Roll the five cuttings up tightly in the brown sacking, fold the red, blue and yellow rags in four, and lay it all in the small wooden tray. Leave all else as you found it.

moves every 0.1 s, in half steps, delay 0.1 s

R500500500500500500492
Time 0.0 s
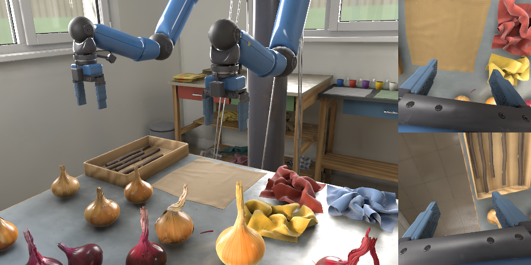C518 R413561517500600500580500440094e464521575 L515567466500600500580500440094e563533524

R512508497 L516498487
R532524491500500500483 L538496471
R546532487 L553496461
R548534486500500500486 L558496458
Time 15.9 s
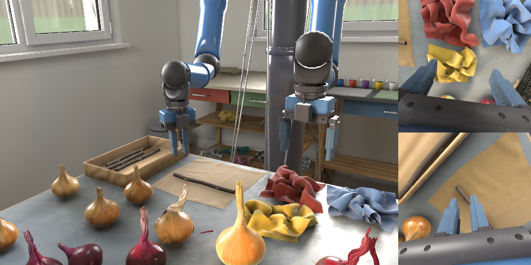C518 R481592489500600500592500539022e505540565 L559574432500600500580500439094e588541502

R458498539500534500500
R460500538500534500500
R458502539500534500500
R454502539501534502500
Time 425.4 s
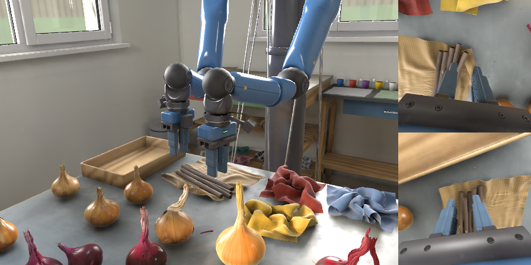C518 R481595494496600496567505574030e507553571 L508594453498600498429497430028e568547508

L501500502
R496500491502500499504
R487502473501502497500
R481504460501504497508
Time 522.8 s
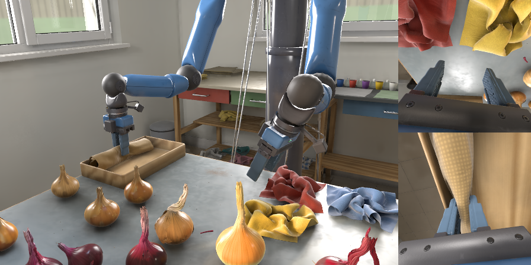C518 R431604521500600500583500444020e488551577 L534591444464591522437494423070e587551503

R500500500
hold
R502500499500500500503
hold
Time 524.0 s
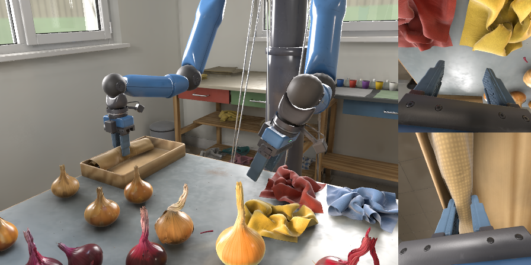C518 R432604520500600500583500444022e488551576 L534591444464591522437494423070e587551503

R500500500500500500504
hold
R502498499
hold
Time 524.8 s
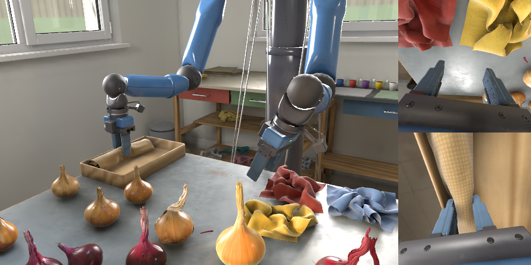C518 R432605520500600500583500444031e489551576 L534591444464591522437494423070e587551503

R503500498500500500503
hold
R502498499
R502498499
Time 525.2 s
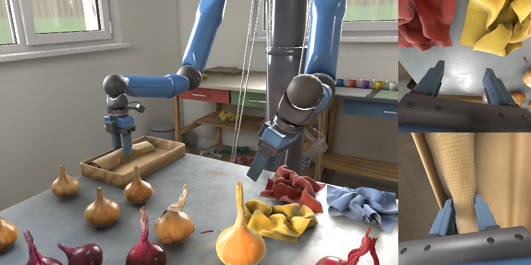C518 R433605520500600500583500444037e489551576 L534591444464591522437494423070e587551503

R503498498500500500505
hold
R502496499500500500503
R502492499
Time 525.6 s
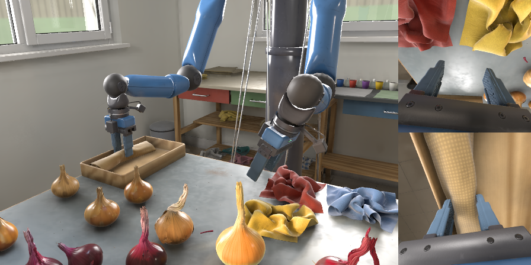C518 R433604519500600500583500444042e489551576 L534591444464591522437494423070e587551503

R502488499
R503486501
R503482501500500500504
R502476499
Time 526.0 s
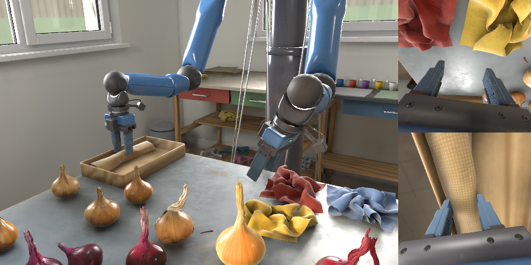C518 R433602519500600500583500444045e489551576 L534591444464591522437494423070e587551503

R499472498
R500472500
R502474499500500500503
R502474499
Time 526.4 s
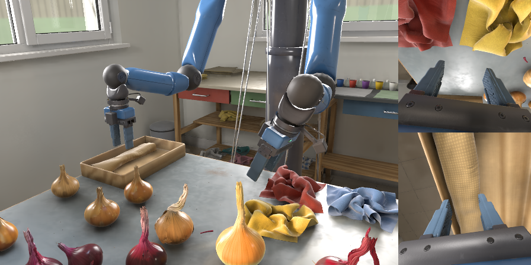C518 R434596519500600500583500444049e489550576 L534591444464591522437494423070e587551503

R505478504497500502505
R510482512491500508500
R520484523486500511504
R530484535484500513500
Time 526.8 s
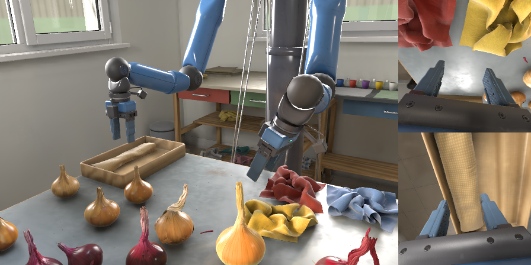C518 R435592520497600497583500444057e491552578 L534591444464591523437494423070e587551503

R540484548484500513505
R548486557484500513500
R555488562484498513504
R559490569484498513500
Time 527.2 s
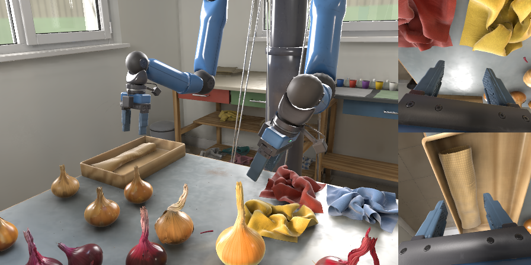C518 R443588530487598484583501444066e504558592 L534591444464591523437494423070e587551503

R546492556487500509500
R522496526
hold
hold
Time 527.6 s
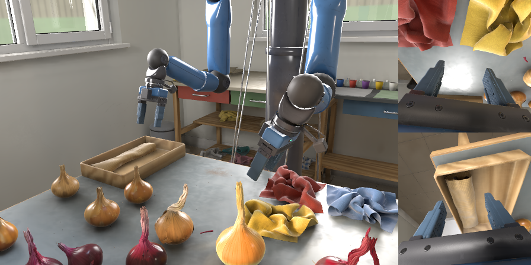C518 R453586541481595475583502444070e518560605 L535590444464591522437494423070e587551503

hold
hold
R521494484502488503500 L515488497496498500500
R540490467504476507500 L528476496491498501500
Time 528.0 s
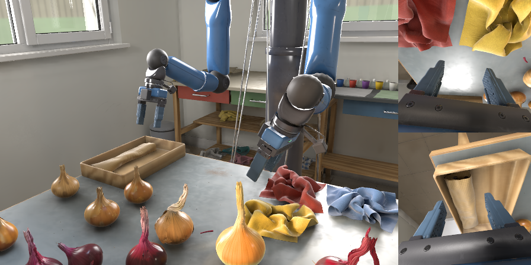C518 R452586541482595475583502444070e518560605 L534591444464591523437494423070e587551503

R548488460505474508500 L533474493491498501500
R547488458504474507500 L532476491490498499500
R545490459506472506500 L529478493490496499500
R543490460506472506500 L530478495490496499500
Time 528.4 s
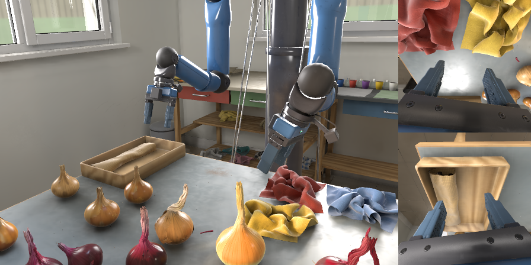C518 R462584533481595475592508461070e518560605 L541585443464592515438488422070e590553506

R543492460504474507500 L530478495490498499500
R546492461504474507500 L528480496491498501500
R546492461504472507500 L527484497489498502500
R543494460504472507500 L525486498488498500500
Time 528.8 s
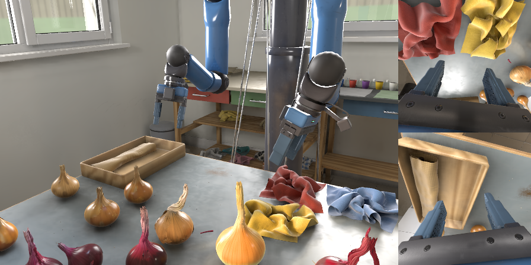C518 R472582524481595476597515482070e516560602 L548581442463593507440482422070e593554508

R543496460503472505500 L525486498492496498500
R543494460500472504500 L525486498492496498500
R545494459499470503500 L525488498492498498500
R544496462499470503500 L523488499492498498500
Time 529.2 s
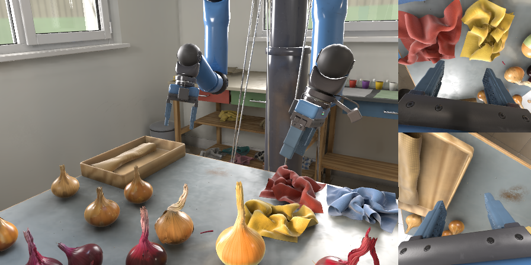C518 R482581515482595474598520503070e515560598 L553578441464593499442477422070e595555512

R543496460498470504500 L523488499492498498500
R543496460498470504500 L523488499493498497500
R543496460500470504500 L523490499492496495500
R543496460500470504500 L522490500491496497500
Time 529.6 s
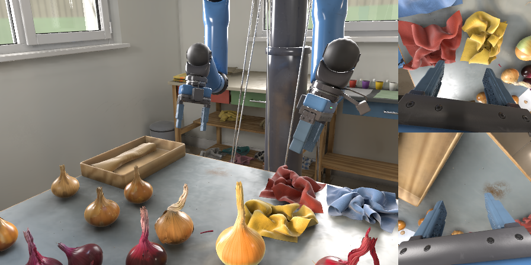C518 R492580506486594469594523526070e515560594 L559575441465594493443473423070e597556514

R543496460498470504500 L522490500492498498500
R543496460498470504500 L523492502492498498500
R542496461500470504500 L521492503492498498500
R542496461500470504500 L521492503492498498500
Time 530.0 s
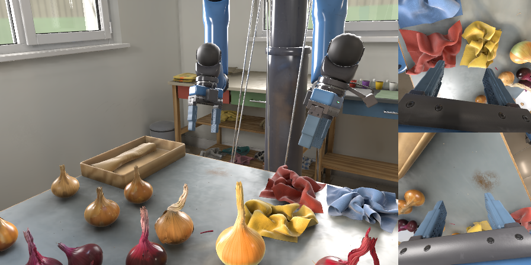C518 R502580497490594466584526547070e516559588 L564573441467593486444469423070e598557517

R543498460498470504500 L520494501492496498500
R543498460498470504500 L518496503492496498500
R542498461499470503500 L518496503492498498500
R538498463499472503500 L517496504493498497500
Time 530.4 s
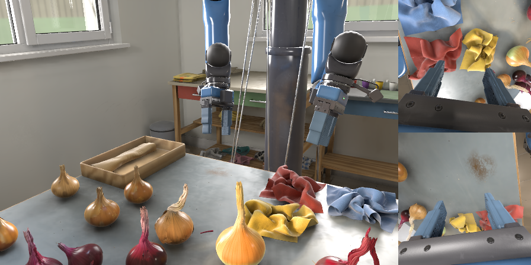C518 R511579488494593464570529565070e517557582 L568572442469593479445465424070e600558521

R524498478499482503500 L509500503496498498500
R507498493
hold
L500498500
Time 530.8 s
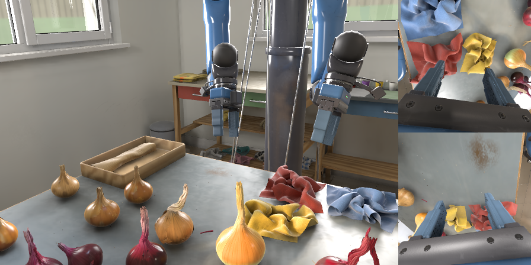C518 R517579483498593464560531574070e518556577 L570572442471592475445463425070e600559524

hold
B500507500
B500518500
B500530500
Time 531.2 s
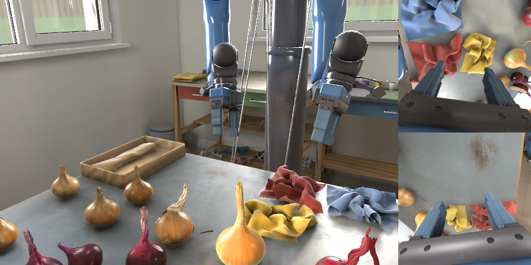C518 R517579483498593463560531574070e518556577 L571571442471592475445463425070e601559523

B500539500
B500546500
B500548499
B500546499
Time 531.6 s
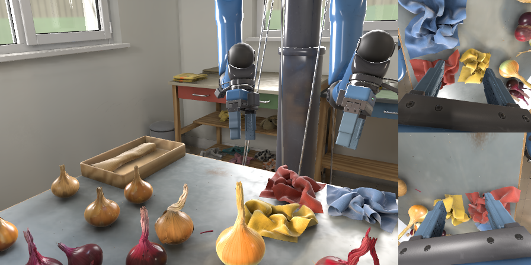C518 R530579473498593463560531574070e531556567 L584571432471592475445463425070e614559513

B500541500
B500533500
B500523500
B500512500
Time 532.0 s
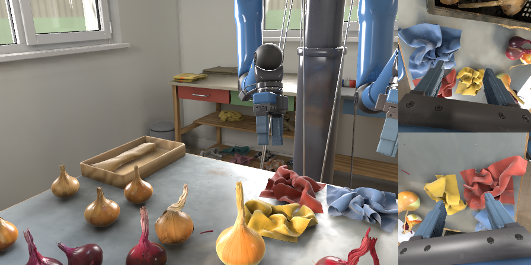C518 R545579461497593464560531574070e546556556 L599572420470592476445463425070e629559502

hold
hold
hold
hold
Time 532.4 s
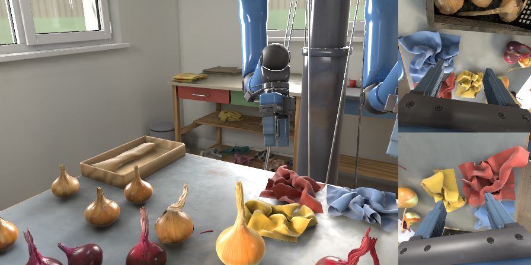C518 R547579459498593463560531574070e549556554 L601571418470592476445463425070e631559500

hold
hold
hold
hold
